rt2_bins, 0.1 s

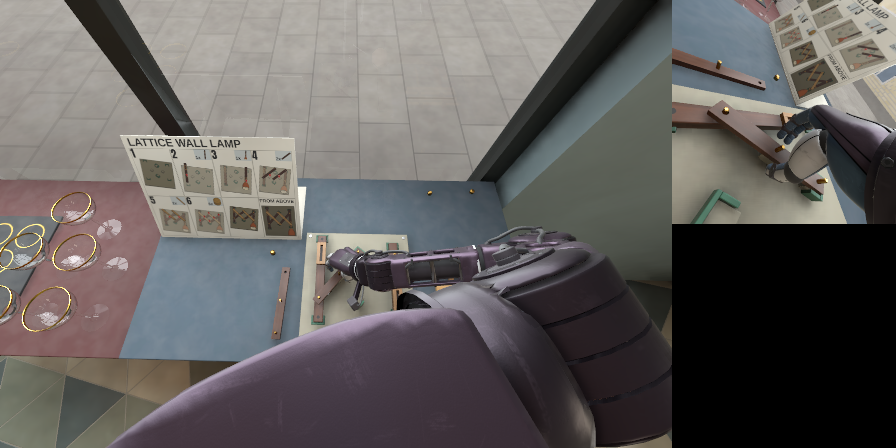R 302 -116 44, -1 2 -100, 90 44 0, 36, tips 12 15 105, 20 63 105, 6 64 105, -8 34 54, -18 34 48. Base. Head -22 63. Camera 108 -27 749, 42 -17 -89, -38 -92 0

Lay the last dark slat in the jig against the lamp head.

0 128 136 139 131 117 137 141 128 128 128 128 128 128 128 128 128 128 128 128 128 128 128 128 128 128 128 128
